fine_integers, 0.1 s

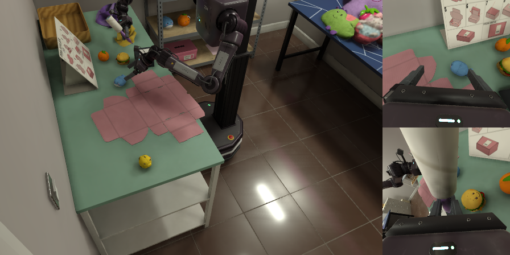R 508 -318 943, 18 87 -45, 66 -45 -61, 20. L 581 -8 915, 73 -27 -63, -41 -91 -8, 110. Base. Camera 849 1379 2015, -29 -59 -75, -92 40 4
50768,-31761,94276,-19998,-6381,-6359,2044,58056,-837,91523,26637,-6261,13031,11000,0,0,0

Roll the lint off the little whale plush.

50853,-31747,94269,-20012,-6370,-6342,32,57941,-2708,90684,27126,-7275,10337,11000,-1,2,4
